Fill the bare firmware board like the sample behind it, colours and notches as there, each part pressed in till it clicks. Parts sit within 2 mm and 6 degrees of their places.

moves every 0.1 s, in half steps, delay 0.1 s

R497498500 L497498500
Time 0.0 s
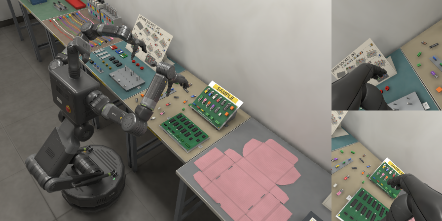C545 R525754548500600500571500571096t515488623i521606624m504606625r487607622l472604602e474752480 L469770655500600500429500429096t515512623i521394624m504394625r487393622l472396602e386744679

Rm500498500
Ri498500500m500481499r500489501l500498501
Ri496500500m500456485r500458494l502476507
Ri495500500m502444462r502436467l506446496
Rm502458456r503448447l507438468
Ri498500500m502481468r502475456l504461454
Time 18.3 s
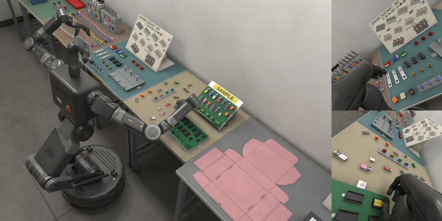C545 R539825575501600500463500593010t518530607i517567609m506543574r490540566l478539559e495800507 L363776710500600500429500429096t515512623i521394624m504394625r487393622l472396602e287775676

R481498588501566492500t499487501i499511499e498500494
R501500590501572492500e508510522
R522498588501574489500t499495500
R543496581501572489500
R558498574500570490500t500500499
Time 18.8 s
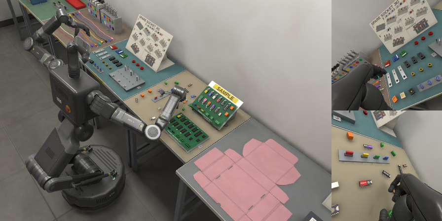C545 R536825596508600497519501598027t516518608i516576608m506543574r490540566l478539559e496801509 L363776710500600500429500429096t515512623i521394624m504394625r487393622l472396602e287775676

R570498567497568493500
R577498563495566491500
R579498559494564492500
R577500556494562492500
R566500550493554495500
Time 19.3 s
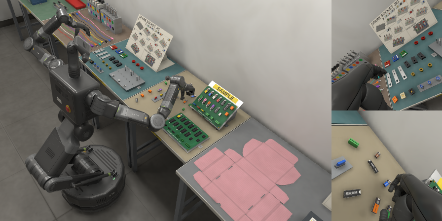C545 R554825613511599489571500571027t516518607i516576608m506543574r490540566l478539559e500804535 L363776711500600500429500429096t515512623i521394624m504394625r487393622l472396602e287775676

R556502540493546495500
R540508527495534497500
R524512514497520497500
R513510503499510498500
hold
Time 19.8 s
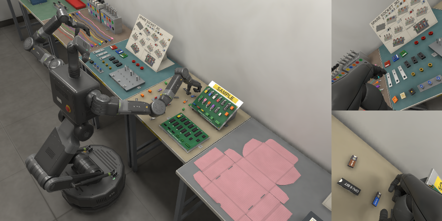C545 R566826623508598482591500542027t516518607i516576608m506543574r490540566l478539559e500799557 L363776711500600500429500429096t515512623i521394624m504394625r487393622l472396602e287775676

hold
hold
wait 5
R498512501
R499526506
R499536506 L500498497
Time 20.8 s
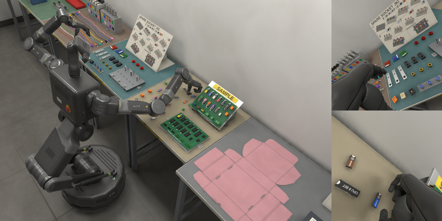C545 R566828623508598481591500541027t516518607i516576608m506543574r490540566l478539559e500800557 L363776711500600500429500429096t515512623i521394624m504394625r487393622l472396602e287775676

R500532503
R500522500
R499512498
hold
hold
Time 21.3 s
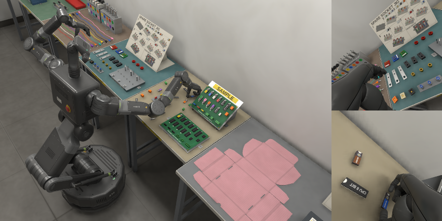C545 R566835624508598481591500541027t516518607i516576608m506543574r490540566l478539559e498803558 L363776711500600500429500429096t515512623i521394624m504394625r487393622l472396602e287775676

hold
R500498497t500505500i500495500
hold
Ri500495500
Ri501495500
Rt500497500i500499500
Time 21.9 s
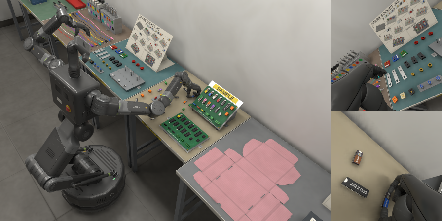C545 R566835624508598481591500541020t516522607i517571608m506543574r490540566l478539559e498803558 L363776711500600500429500429096t515512623i521394624m504394625r487393622l472396602e287775676

Rt500500499i500497499m500500499r500500499
Rt501504498i501495497m500500497r500500497l501501498
Rt500507498i501492497
Rm500500497r500500497l501501497
Rt500508498i501491497m500500497r500500497
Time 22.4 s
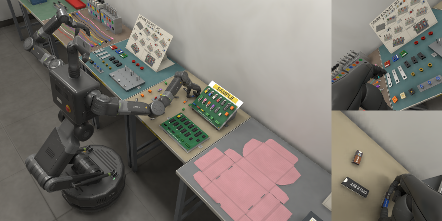C545 R566835624508598481591500541020t517522606i517569607m506543572r490540564l479539558e498803558 L363776711500600500429500429096t515512623i521394624m504394625r487393622l472396602e287775676

Rm500500497l500500498
Rt501508498i502490497m500500497r500500497l500500498
Rm500500497l500500498
R500498497
R500492497m500500497r500501497l500501498
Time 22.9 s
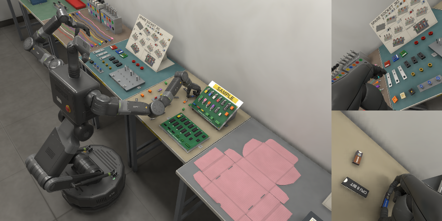C545 R566835624508598481591500541019t517522607i517569608m506544567r490540560l479540554e498803558 L363776711500600500429500429096t515512623i521394624m504394625r487393622l472396602e287775676

R500484497
R495464494
R486448486m500501498r500501498l500501498
R458446464500496500500e510496448
R431458443500492500500e510510414
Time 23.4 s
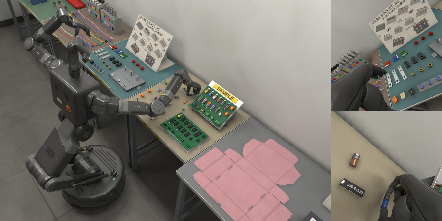C545 R565829623508598481591500541019t517522607i518569608m506544564r490541557l478541552e499801557 L363776711500600500429500429096t515512623i521394624m504394625r487393622l472396602e287775676

R410478424500488500500
R402492417500488500500
R404498410498488501500
R412500404500486503500
R435500391500486503500
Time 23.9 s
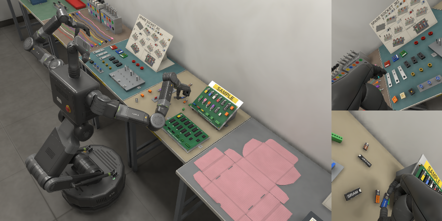C545 R542823603512598482587499550020t517522607i518569608m506545563r490542556l478542551e499806525 L363776711500600500429500429096t515512623i521394624m504394625r487393622l472396602e287775676

R461502379500486503500
R500500376500486503500e459432358
R529500381500486503500t500509496r500501500e454410370
R542502396498488501500
R538508417498490501500
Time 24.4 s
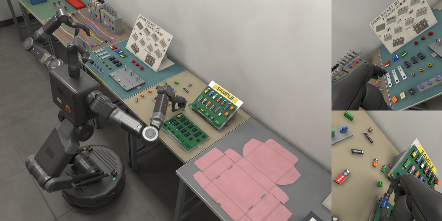C545 R538823576513598484580499559020t517522607i518569608m506545563r490542556l478542551e491794496 L363776710500600500429500429096t515512623i521394624m504394625r487393622l472396602e287775676

R527516445
R518520468
R507516487500498500500
R503506495
hold
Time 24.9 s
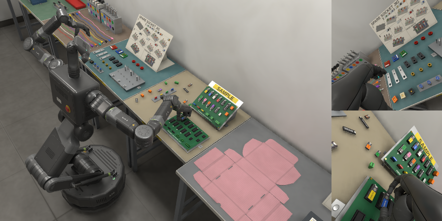C545 R545827563513598484578500563020t517522607i518569608m506545563r490543556l478542551e485780485 L363776710500600500429500429096t515512623i521394624m504394625r487393622l472396602e287775676

hold
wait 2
R500500503
hold
R500498503
hold
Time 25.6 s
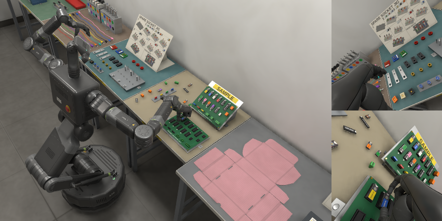C545 R545827563513598484577500563020t517522607i518569608m506545563r490543556l478542551e485780485 L363776710500600500429500429096t515512623i521394624m504394625r487393622l472396602e287775676

hold
hold
R504506499518496516500
R506510498533494528500
R508506494528496521500
R503504497512498508500
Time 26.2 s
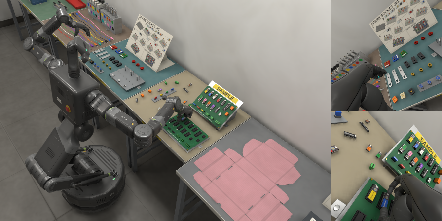C545 R545829564504600495576501565020t517522607i518569608m506545563r490543556l478542551e484776484 L363776710500600500429500429096t515512623i521394624m504394625r487393622l472396602e287775676

R502506499
R503506500
R503504500
hold
hold
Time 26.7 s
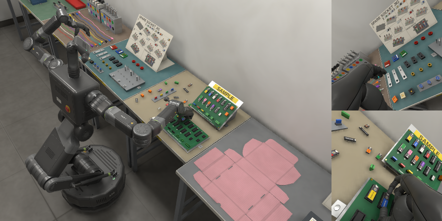C545 R545829564500600500575500566020t518522607i518569608m506545563r490543556l478542551e483775483 L363776710500600500429500429096t515512623i521394624m504394625r487393622l472396602e287775676

R501500502
hold
hold
hold
Rt499505498i500494498
Rt500501500i500499500
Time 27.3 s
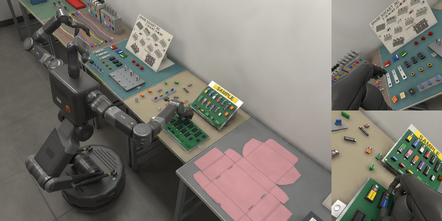C545 R545829564500600500575500566020t518522607i518569608m506545563r490543556l478542551e483775483 L363776710500600500429500429096t515512623i521394624m504394625r487393622l472396602e287775676

Rt500499500i500501500
Rt500498500i500502500
Rt500497500i500503500
Rt500497500i500503500
Ri500503500m500499502r500499502l500499501
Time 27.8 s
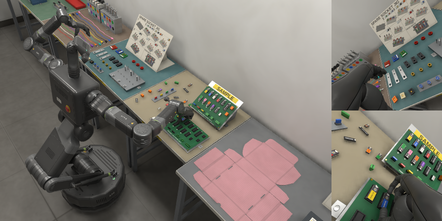C545 R545829564500600500575500566022t518520607i517571608m506545563r490543556l478542551e483775483 L363776710500600500429500429096t515512623i521394624m504394625r487393622l472396602e287775676

Rt499500499m500499506r500499504l500499504
R500496500i499501499m500498507l501498506
R500488500m500499507r500499506l500500504
R500484500t500504500i500495500m500500506r500499507l501499506
Rt501510500i501489500l501499504
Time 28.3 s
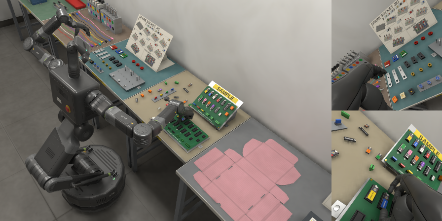C545 R545829564500600500575500566024t517519606i517574608m506542570r490541560l478540556e483775483 L363776710500600500429500429096t515512623i521394624m504394625r487393622l472396602e287775676

R499498498t500511500i501489500
Rt500510500i500495500m500501501
Rt499500500i500499500
Rt500497499i501497499m500500499r500500499l500500499
Rt500496500i500498500m500500501r500499500l500501500
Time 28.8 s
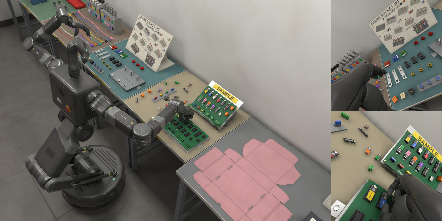C545 R545828563500600500575500566008t517531607i518564608m506543574r490541566l479539560e483774483 L363776710500600500429500429096t515512623i521394624m504394625r487393622l472396602e287775676

Rt501502500l500501500
Rm500500501l500500501
hold
Rt500502499i501496499m500500499r500501499l500500499
Rt500501500i500499500m500501500r500501500l500500499
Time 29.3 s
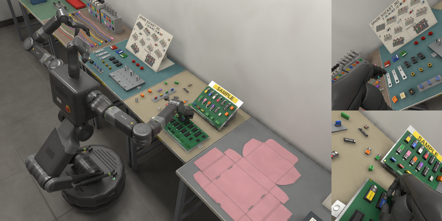C545 R545828563500600500575500566007t518531606i518562608m506543574r490540566l479539560e483774483 L363776710500600500429500429096t515512623i521394624m504394625r487393622l472396602e287775676

Rt500501500i500501500
R498500501l500500501
R497500500t500501500i500501500
hold
R499500498m500499500
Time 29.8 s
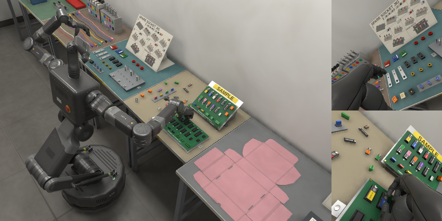C545 R545828563500600500575500566006t518532606i518562608m506544574r490541566l478539560e483774483 L363776710500600500429500429096t515512623i521394624m504394625r487393622l472396602e287775676

R498504501
R498510501
R498520501
R500526500
R499536498
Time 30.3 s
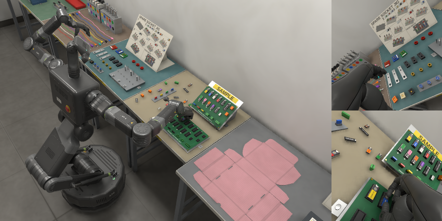C545 R545829563501600501575499566005t517532606i518561607m507543574r490541566l478539560e483774483 L363776710500600500429500429096t515512623i521394624m504394625r487393622l472396602e287775676

R499542498
R500542500498500504500t500499502i499502502
Rt501502501i500498501m500500499r500500499l501500499
Rt501505499i501495499m500500497r500500497l501500497
Rt501507498i501493498
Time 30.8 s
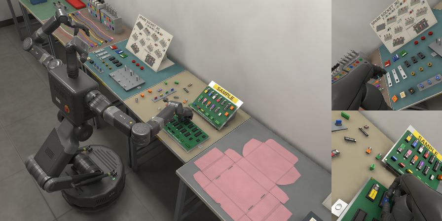C545 R545830563502600502576497565004t517533604i518562605m507543574r490541566l479539560e483774483 L362776710501600500429500429096t515512623i521394624m504394625r487393622l472396602e287775677

R499538498t501506499i501494499
R497516497t501503501i500497501
R495490497t500495504i499503504m500500501r500500501l500500501
R489474499497494503500t500490506i499507505m500500502r500500502l500500502
R483466501498488501500t500490503i499507503
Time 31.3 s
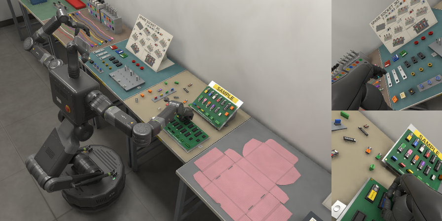C545 R545830564500600501575499566000t518538603i519559604m507543572r490540563l479539557e483774483 L363776710500600500429500429096t515512623i521394624m504394625r487393622l472396602e287775676

R463472505499470498500m500500502r500500502
R438484509500450500500t500498500
R422494512500434500500
R413498514500426500500
R410500513500424500500
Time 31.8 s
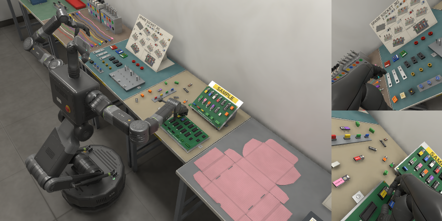C545 R533825565500600500551500586011t518528606i518566607m507543574r491540566l479539559e479765480 L363776710500600500429500429096t515512623i521394624m504394625r487393622l472396602e287775676

R408500513500424503500
R409500515500424503500
R412500515501426502500
R420502513500432500500
R434504510498444501500
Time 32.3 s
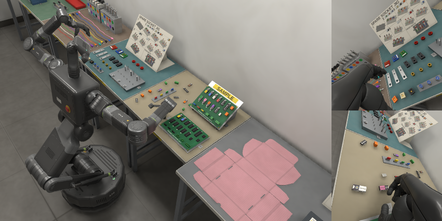C545 R510825568500600500487500599011t518528607i518566607m507543574r491540566l479539559e477766479 L363776710500600500429500429096t515512623i521394624m504394625r487393622l472396602e287775676

R454510507498460501500
R469516507501474502500
R485514504501486502500
R496506501
hold
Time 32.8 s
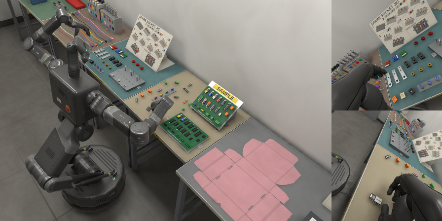C545 R499827570500600501456500590011t518528607i518566607m507543574r491540566l479539559e480770480 L363776710500600500429500429096t515512623i521394624m504394625r487393622l472396602e287775676

hold
R500500500
R497504500
R487516497
R481528495
R485532497
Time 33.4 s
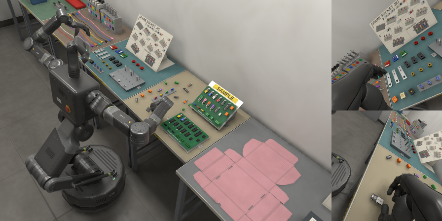C545 R498829569500600500456500590011t518528607i518566607m507543574r491540566l479539559e480770480 L363776710500600500429500429096t515512623i521394624m504394625r487393622l472396602e287775676

R492528499
R497518500
R500510500
R500504500
hold
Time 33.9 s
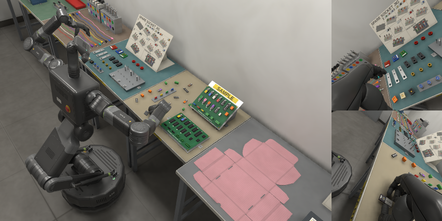C545 R496835569500600500456500590011t518528607i518566607m507543574r491540566l479539559e479769480 L363776710500600500429500429096t515512623i521394624m504394625r487393622l472396602e287775676

hold
Rt500505500i500496501
hold
Ri500495500
Ri501494500
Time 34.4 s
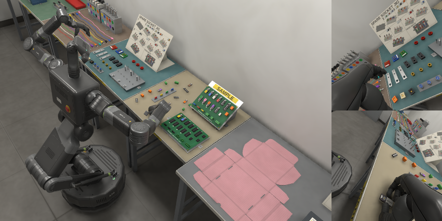C545 R495835569500600500456500590006t518532607i518563608m507543574r491540566l479539559e479769480 L363776710500600500429500429096t515512623i521394624m504394625r487393622l472396602e287775676

Rt500501500i501494500
Ri500497500
Rt500500498i500498498m500500499r500500499
Rt501504497i501495496m500500497r500500497l500500498
Rt501507496i502493495
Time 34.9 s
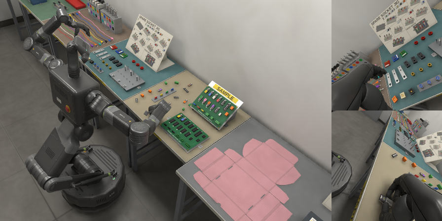C545 R495835569500600500456500590004t518532606i518559608m507543574r491540566l479539559e479769480 L363776710500600500429500429096t515512623i521394624m504394625r487393622l472396602e287775676

Rm500500497r500500497l501500497
Rt500509496i501491496m500500497r499500497
Ri501491496m500500497l501501498
Rm500500497r500500497l500500498
Rm500500497l500500498
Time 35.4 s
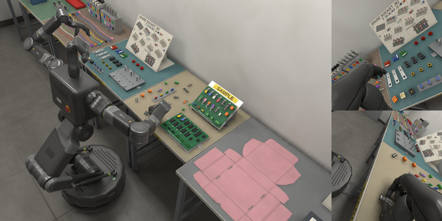C545 R495835569500600500456500590004t518533607i518559608m507543569r490540561l479540555e479769480 L363776710500600500429500429096t515512623i521394624m504394625r487393622l472396602e287775676

Rm500500497r500501497l500500498
hold
R501494502m500500497r500501498l500501498
R501486502
R504468499498504501500m500501498r500501498l500501498
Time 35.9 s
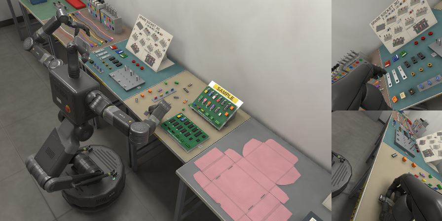C545 R496834569500600500456500590004t518533607i518559608m507543565r490541558l479540552e479769480 L363776710500600500429500429096t515512623i521394624m504394625r487393622l472396602e287775676

R509452498498512501500
R522450495500534500500
R535456492500556500500m500501499r499501499l500501500
R548474489500574500500
R552488488500580500500
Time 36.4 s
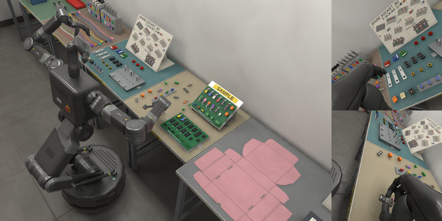C545 R502824567500600500490500599005t518533607i518559608m507545562r490543556l478542551e473759477 L363776710500600500429500429096t515512623i521394624m504394625r487393622l472396602e287775676

R552498488500582500500
R551500490500580500500
R550500488500576500500
R546498491502570499500
R543498493500570500500e506464526
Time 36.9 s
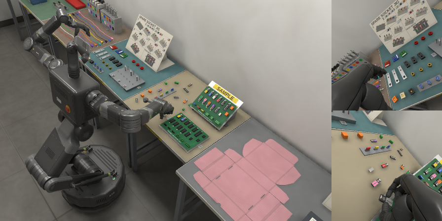C545 R514824564499600499550501587005t518533607i518559608m507545562r490543556l478542551e470745480 L363776710500600500429500429096t515512623i521394624m504394625r487393622l472396602e287775676

R545498492500574500500e516512507
R554498490502580499500
R558498486502584499500
R558498486502586499500e546546519
R557498487499586498500e553538534
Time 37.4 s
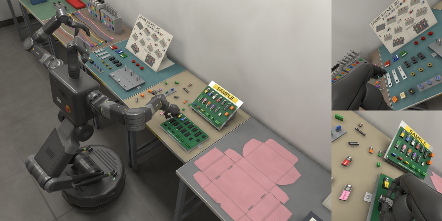C545 R526823562499600500593501537005t518533607i518559608m507545562r490543556l478542551e474746483 L363776710500600500429500429096t515512623i521394624m504394625r487393622l472396602e287775676

R554500487499584498500e553524547
R553500486500584500500e551504559
R552500488500584500500
R551498490500582500500
R549502491500578500500
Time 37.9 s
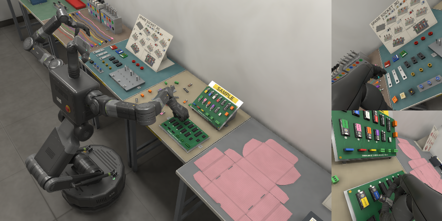C545 R540823558500600500593500464005t518533607i518559608m507545562r490543556l478542551e487749496 L363775710500600500429500429096t515512623i521394624m504394625r487393622l472396602e287775676

R544504490500568500500
R535510492500556500500
R523516494500538500500
R515520496499522498500
hold
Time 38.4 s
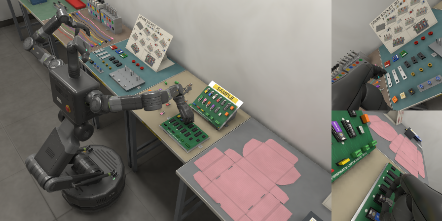C545 R549826557500600500565500424005t518533607i518559608m507545562r490543556l478542551e494744515 L363776710500600500429500429096t515512623i521394624m504394625r487393622l472396602e286775676

R502504499502502499500
hold
R499498498500500500500
hold
hold
R500502500500504500500
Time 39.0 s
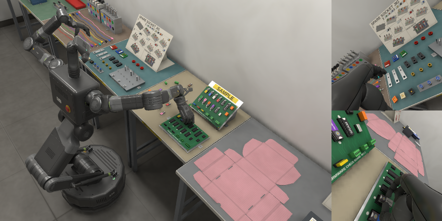C545 R550827557500600500563500423005t518533607i518559608m507545562r490543556l478542551e495745517 L363776710500600500429500429096t515512623i521394624m504394625r487393622l472396602e286775676

R498506501500508500500
R498508501500508500500
R500508500
R502508499
R500506497
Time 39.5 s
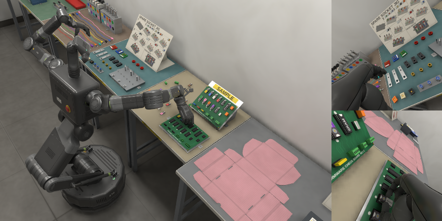C545 R549829557500600500560500420005t518533607i518559608m507545562r490543556l478542551e495745518 L363776710500600500429500429096t515512623i521394624m504394625r487393622l472396602e287775676

hold
hold
R500500500
hold
hold
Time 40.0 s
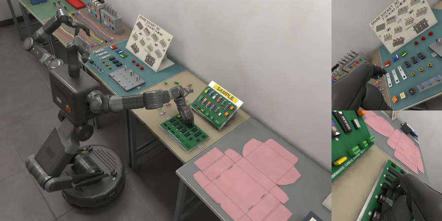C545 R550830557500600500560500420005t517533607i518559609m507545562r490543556l478542551e495746518 L363776710500600500429500429096t515512623i521394624m504394625r487393622l472396602e287775676

Rt501506498i501494497
Rt500501499i500498499
Rt500499500i500501500
Rt500498500i500502500
Rt500497500i500503500
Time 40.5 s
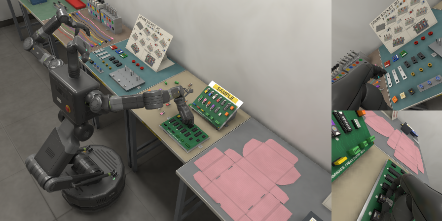C545 R550830557500600500560500420005t517533607i518559609m507545562r490543556l478542551e496746518 L363776710500600500429500429096t515512623i521394624m504394625r487393622l472396602e287775676

Rt500497500i500503500
Rt500497500
Rt500497501
R500496500
R500490500t500497501
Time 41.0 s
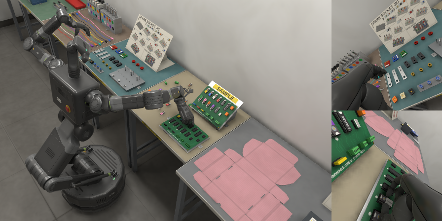C545 R550830557500600500560500420009t517530606i518563609m507545562r490543556l478542551e496746518 L363776710500600500429500429096t515512623i521394624m504394625r487393622l472396602e287775676

R498484501t500503500i500495499m499499512r500498510l501497509
Rt500505500i500494500
R497494500i500494500l501498507
R496498501t500504500i501495500m500500503
R496500501i501494499
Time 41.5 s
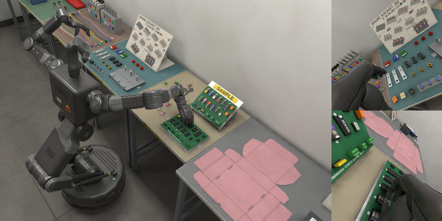C545 R549828557500600500560500420002t517533607i518557609m506543574r490541566l479539560e495745518 L363776710500600500429500429096t515512623i521394624m504394625r487393622l472396602e286775676

R496502501t500503499i501494499
R497508500t500503500
R497516500t500503500
R499524498t500503500
R497530500t500504500
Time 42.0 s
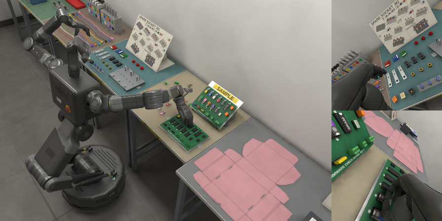C545 R549829557501600500560499420000t517537607i520551606m506543574r490541566l479539560e495745518 L363776710500600500429500429096t515512623i521394624m504394625r487393622l472396602e287775676

R497534500t500502498i500499500
R500534500t500504498i500497501m500500498r500500498l500500498
Ri500497501m500500497r500500497
Rm500500497l501500497
Rm500500497r500500497
